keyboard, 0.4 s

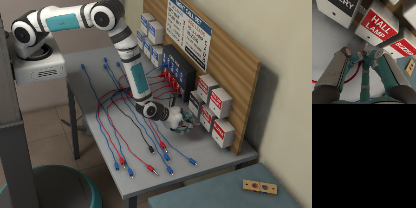R 201 1131 1363, 77 56 31, 19 26 -95, 4, tips 0 -8 141, 7 -2 141, 5 7 142, -3 13 143, -11 -10 144. Base. Camera 1201, 3 60 80, 100 -5 0

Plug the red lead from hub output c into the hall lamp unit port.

> d11 f2 w5 z14
